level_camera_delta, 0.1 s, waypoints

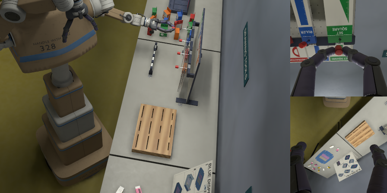R -203 1027 1034, 5 100 -8, 84 0 55, 126, tips 0 -74 146, 0 74 147. L 277 1471 1572, 99 5 -16, 16 0 99, 11, tips 0 14 145, 0 -13 146. Base. Camera 1729, 6 82 57, 100 -7 0

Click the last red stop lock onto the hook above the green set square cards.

R501500499501500501500 L502494503499500495489t500492497i500511496 B500500500
